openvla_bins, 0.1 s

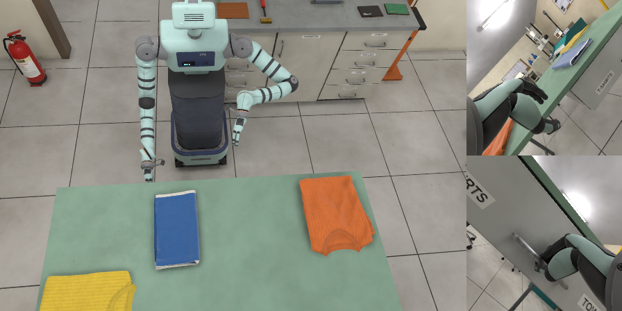R -424 181 1733, 3 98 19, 11 19 -98, 0, tips 13 33 102, 17 40 103, 4 37 103. L 11 -72 1638, -12 80 58, 11 -57 81, 44, tips 13 -11 104, 17 -68 105, 3 -68 105. Base. Camera 2289, 6 -49 -87

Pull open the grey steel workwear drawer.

128 125 131 128 128 128 0 128 128 128 128 128 128 128 128 128 128 128 128 128 128 128 141 128 128 128 128 128 128 128 128 128 128 128 128
